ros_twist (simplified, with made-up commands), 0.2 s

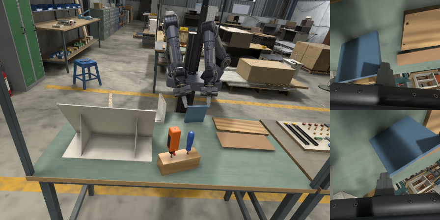R 542 -129 129, 59 28 -76, 6 92 39, 0. L 504 27 121, 65 -4 -76, 24 96 15, 0. Base. Camera 1589 -357 682, -87 8 -49, 3 99 11

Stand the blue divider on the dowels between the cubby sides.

right_twist: {linear: {x: 0.000, y: 0.000, z: 0.000}, angular: {x: 0.00, y: 0.00, z: 0.00}}
right_gripper: {position: 0.000}
left_twist: {linear: {x: -0.003, y: -0.002, z: 0.000}, angular: {x: 0.00, y: 0.00, z: 0.00}}
left_gripper: {position: 0.000}
cmd_vel: {linear: {x: 0.000, y: 0.000}, angular: {z: 0.00}}
